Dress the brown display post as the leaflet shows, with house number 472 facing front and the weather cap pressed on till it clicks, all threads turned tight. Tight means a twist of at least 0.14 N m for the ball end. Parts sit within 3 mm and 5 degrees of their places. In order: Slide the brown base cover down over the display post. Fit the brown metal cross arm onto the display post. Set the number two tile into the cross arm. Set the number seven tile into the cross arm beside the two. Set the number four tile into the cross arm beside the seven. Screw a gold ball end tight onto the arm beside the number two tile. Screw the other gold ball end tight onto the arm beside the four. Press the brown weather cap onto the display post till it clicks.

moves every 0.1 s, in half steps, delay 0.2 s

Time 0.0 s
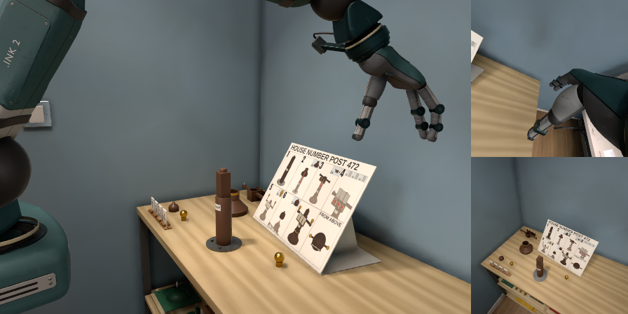C511 R564516393500600499600500510096t515488623i521606624m504606625e448451378

hold
B500500502
B500500507
B500500514
B500500522
R499500502 B500500530
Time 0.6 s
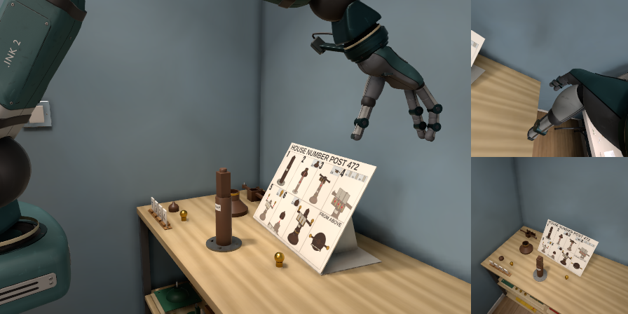C511 R563516395500600499599500511096t515488623i521606624m504606625e448451379

B500500537
B500500543
B500500549
R499500502 B500500555
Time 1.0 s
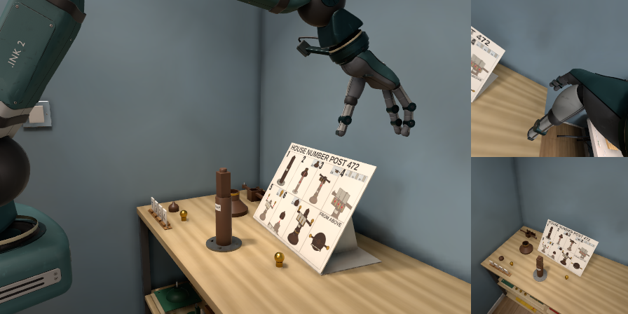C511 R560516410500600499598500520096t515488623i521606624m504606625e446451383

B500500561
B500500566
B500500571
B500500575
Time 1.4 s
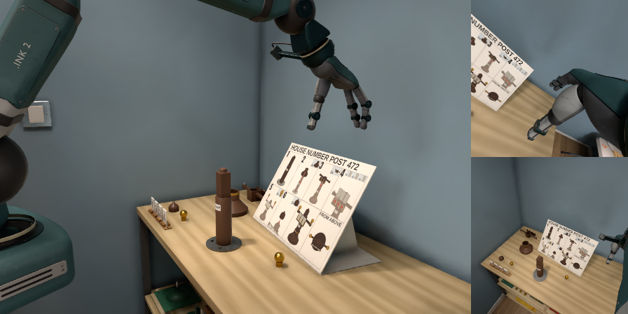C511 R550516437500600500593500536096t515488623i521606624m504606625e443451390

B500500578
R499500502 B500500581
B500500584
B500500586
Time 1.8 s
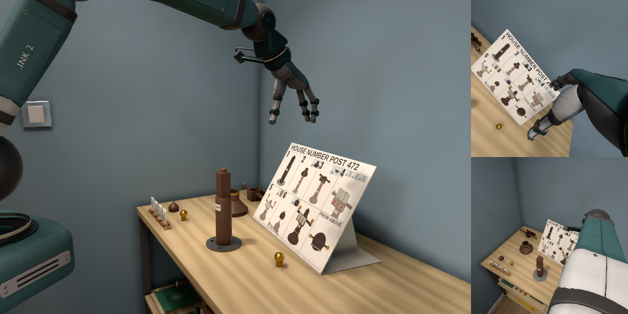C511 R531516468500600500583500556096t515488623i521606624m504606625e436451400

B500500587
B500500588
B500500588
B500500587
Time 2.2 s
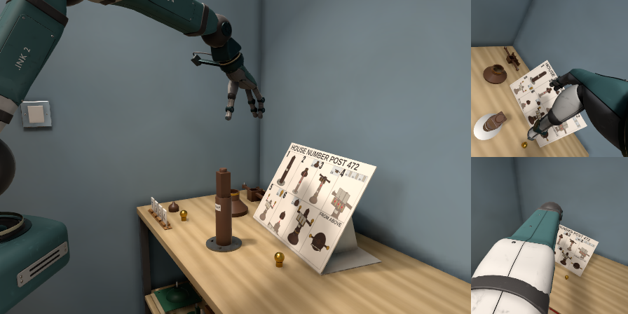C511 R505516495500600500569500573096t515488623i521606624m504606625e427451408

B500500585
B500500584
B500500581
B500500578
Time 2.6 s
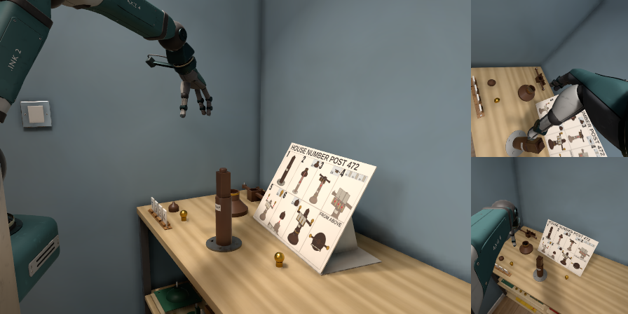C511 R464516520500600500546500589096t515488623i521606624m504606625e415451414

B500500573
B500500569
B500500564
R500498500 B500500559
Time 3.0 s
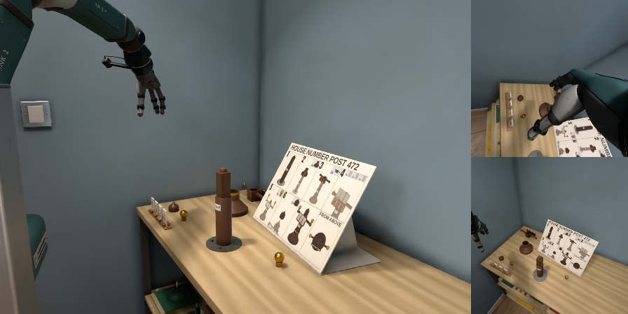C511 R428516531501600500525500597096t515488623i521606624m504606625e403451417

B500500554
B500500547
R500500500 B500500541
B500500534
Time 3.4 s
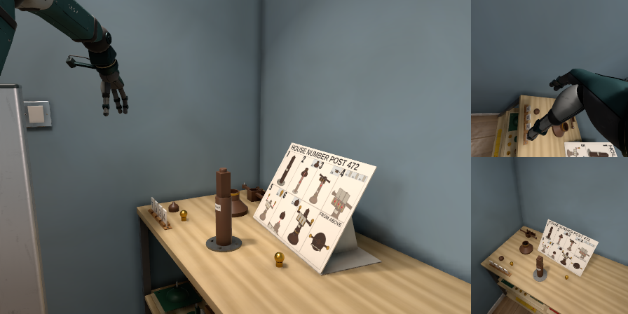C511 R403516534501600500510500600096t515488623i521606624m504606625e394451417

R502500501 B500500527
B500500519
B500500512
R503500499
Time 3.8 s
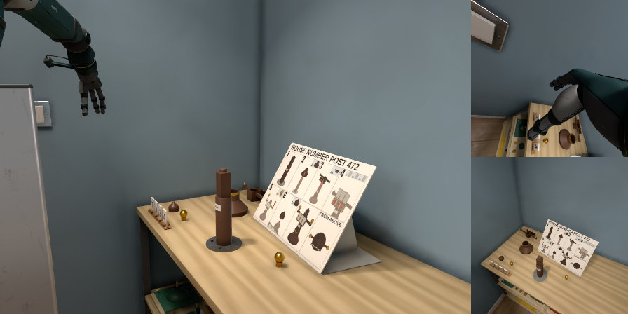C511 R384516533501600500499500600096t515488623i521606624m504606625e389451417

B504500495
R500500500 B512500484
B521499471
R497504505 B529499460
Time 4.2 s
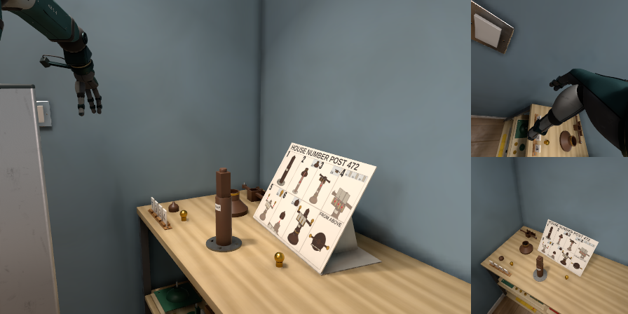C511 R383516533501600500498500600096t515488623i521606624m504606625e388451417

B537498451
R502500501 B544498442
R501502503 B549497434
B554496428
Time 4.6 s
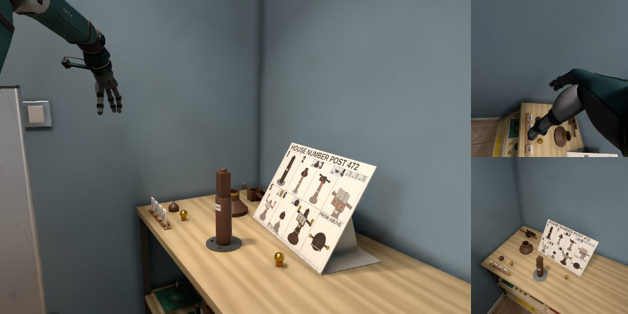C511 R397516545501600500511500599096t515488623i521606624m504606625e387451427

R504500500 B557496423
B559496422
B561495419
B560495419
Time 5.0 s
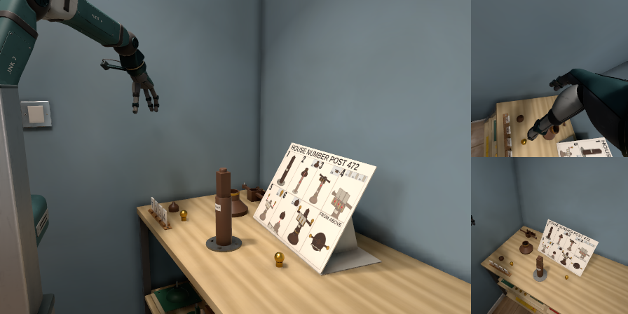C511 R424516561501600500532500595096t515488623i521606624m504606625e389451447

B558496423
R501500498 B555496428
B551497433
B546497440
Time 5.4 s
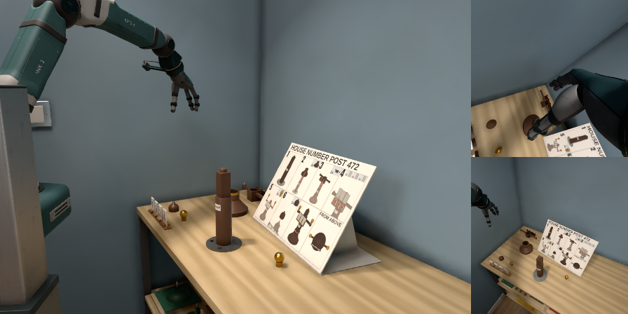C511 R456516571501600500553500585096t515488623i521606624m504606625e396451469

B539498449
B531498458
R499498497 B523499469
R498498499 B515499481
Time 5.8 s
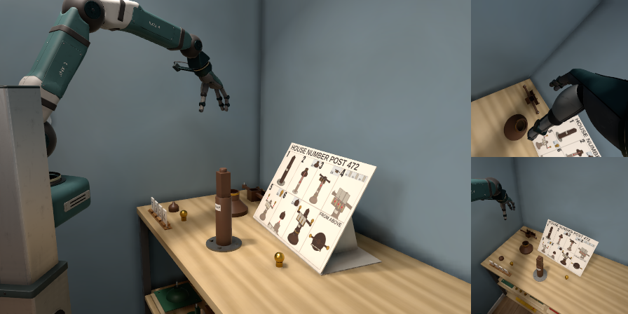C511 R481516574501600499566500575096t515488623i521606624m504606625e405451484

B506499492
R496498498
R497498496
hold
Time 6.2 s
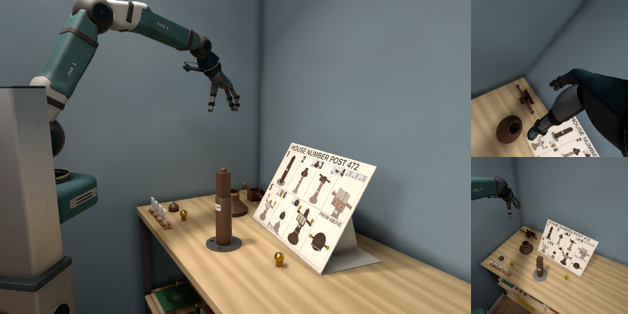C511 R488516575500600499570500572096t515488623i521606624m504606625e408451489

hold
hold
hold
hold
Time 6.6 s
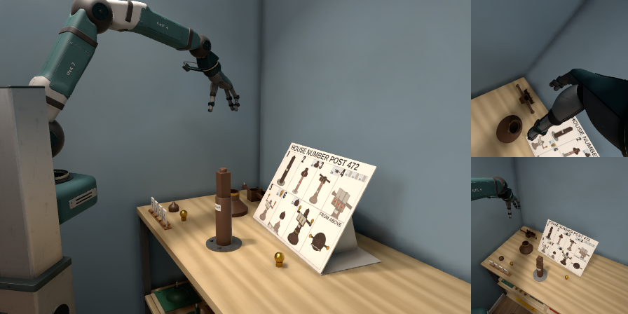C511 R488516574500600500570500572096t515488623i521606624m504606625e408451489

hold
R503520493505508503500t500505501i500495501m500494500 B500500500
R505544485512518503500t500503501m500499500
R509576473521532508500t500510502i500493502m500495500
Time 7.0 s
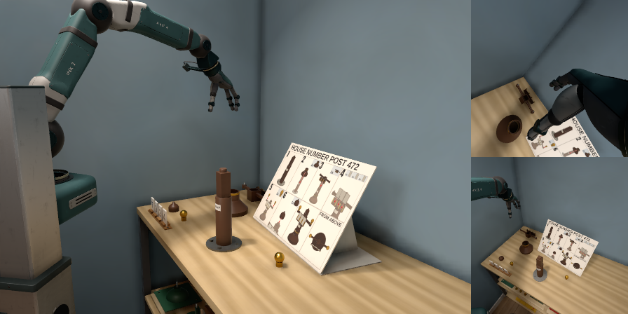C511 R488516574500600500570500571096t515488623i521605624m504606625e408451489

R512600466529540509500t500506500i500495500m500495500
R513616460532546511500
R514620458534546512500t500501499i500498499m500495500
R514622458536546513500t500505501i500498500m500497500
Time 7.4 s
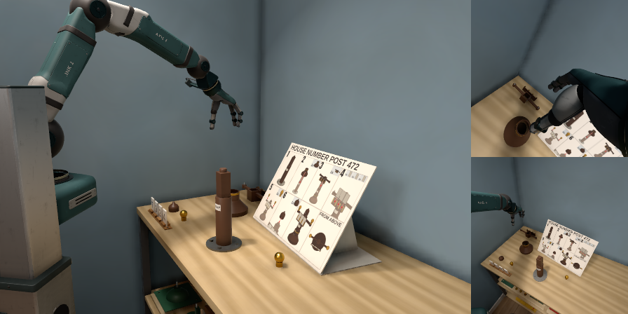C511 R490533569496598517585494552085t515498625i521596626m504599625e408451487

R515622456537546511500t500501500i500499500
R513622455539544512500m500499500
R513622460539542512500i500501500
R512618470535536510500
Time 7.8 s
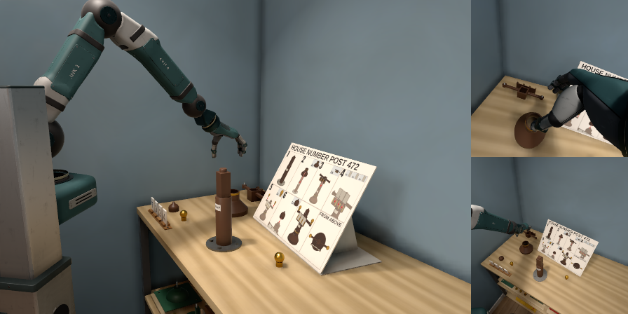C511 R492555563497592540597493523080t515500625i521595626m504596625e414454489

R511610483530528508500
R506582501518514504500
R504552515
R502524514502500501500
